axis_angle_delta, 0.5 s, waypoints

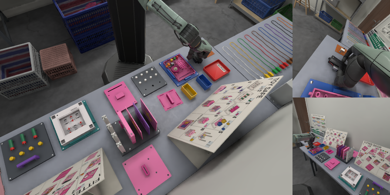R 272 482 12, 0 0 -100, -49 87 0, 20, tips 22 29 129, 23 83 130, 8 53 78, -13 49 71. Base. Camera 956 258 770, -45 -4 -89, -12 99 1

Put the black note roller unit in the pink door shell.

position: 1.2 -0.6 4.4; rotation: 0.01 -0.02 -1.00 7.1; gripper: 0.5; thumb: 0.0 0.7 -0.2; index: 0.1 -0.7 -0.2; middle: 0.0 0.1 -0.2; ring: 0.0 0.3 -0.4
base: 0.0 0.0 0.0
